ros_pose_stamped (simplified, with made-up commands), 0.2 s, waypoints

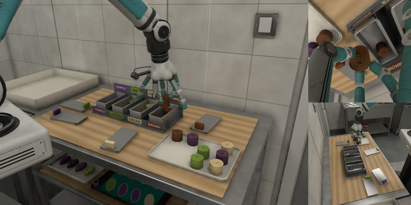R 612 -53 147, 18 3 -98, 96 21 18, 32, tips 0 -24 146, 96 -31 142, 15 20 146, -14 19 146, -97 -32 141. Base. Camera -31 -641 492, 65 65 -39, 70 -71 -2
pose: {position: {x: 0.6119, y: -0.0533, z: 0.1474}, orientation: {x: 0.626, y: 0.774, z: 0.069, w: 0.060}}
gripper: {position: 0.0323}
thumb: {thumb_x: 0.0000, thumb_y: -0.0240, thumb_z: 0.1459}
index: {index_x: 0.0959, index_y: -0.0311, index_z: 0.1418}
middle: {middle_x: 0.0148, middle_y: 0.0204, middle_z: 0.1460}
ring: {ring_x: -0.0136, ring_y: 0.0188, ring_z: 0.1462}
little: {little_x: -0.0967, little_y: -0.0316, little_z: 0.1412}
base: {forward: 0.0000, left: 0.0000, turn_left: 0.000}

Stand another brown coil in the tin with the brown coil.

pose: {position: {x: 0.6546, y: -0.0112, z: 0.0874}, orientation: {x: 0.626, y: 0.774, z: 0.076, w: 0.062}}
gripper: {position: 0.0182}
thumb: {thumb_x: 0.0000, thumb_y: -0.0200, thumb_z: 0.1443}
index: {index_x: 0.0939, index_y: -0.0301, index_z: 0.1428}
middle: {middle_x: 0.0125, middle_y: 0.0183, middle_z: 0.1441}
ring: {ring_x: -0.0110, ring_y: 0.0152, ring_z: 0.1445}
little: {little_x: -0.0937, little_y: -0.0306, little_z: 0.1432}
base: {forward: -0.0001, left: -0.0004, turn_left: 0.000}
